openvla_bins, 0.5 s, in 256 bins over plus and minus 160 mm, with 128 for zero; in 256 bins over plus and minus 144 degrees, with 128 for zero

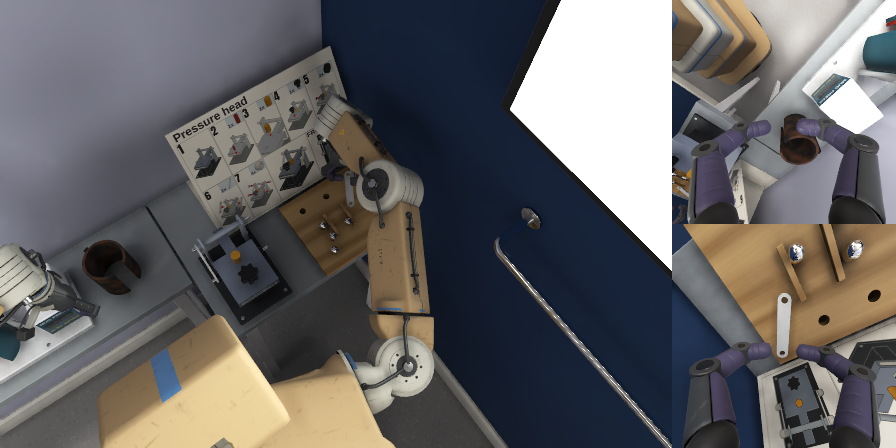R 32 -109 1361, 0 41 91, -100 7 -3, 25, tips 0 -21 130, 0 21 130. L -503 168 1084, 1 41 91, -98 -17 8, 27, tips 0 22 130, 0 -22 131. Base. Camera 2080, 0 -41 -91

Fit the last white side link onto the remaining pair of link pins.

129 140 149 128 128 128 51 128 128 128 128 128 128 128 128 128 128 128 128 53 128 128 128 128 128 128 128 128 128
